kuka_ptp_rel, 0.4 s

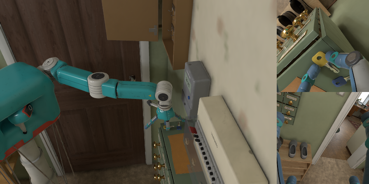R joints -30 45 25 142 82 -34 87, 350 -346 30, 85 49 -17, 42 -84 -34, 126, tips 0 -73 123, 72 0 123, 0 72 123, -72 0 123. L joints 97 17 115 32 79 87 106, 627 422 13, 5 6 -100, -71 70 0, 15, tips 0 14 123, 96 0 108, 0 -15 123, -92 0 112. Torso joints 681. Camera 1070 -272 924, -50 57 -65, 78 62 -5

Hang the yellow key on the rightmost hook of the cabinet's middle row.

R: PTP_REL {A1 0.07, A2 0.02, A3 -0.05, A4 0.02, A5 -0.15, A6 -0.02, A7 0.14}
L: PTP_REL {A1 -0.08, A2 0.14, A3 0.00, A4 -0.28, A5 0.00, A6 0.02, A7 0.12}
L: GRIP(0.0)
L: SET_thumb({thumb_x 0.0, thumb_y -2.5, thumb_z 0.1})
L: SET_middle({middle_x 0.0, middle_y 5.1, middle_z 0.4})
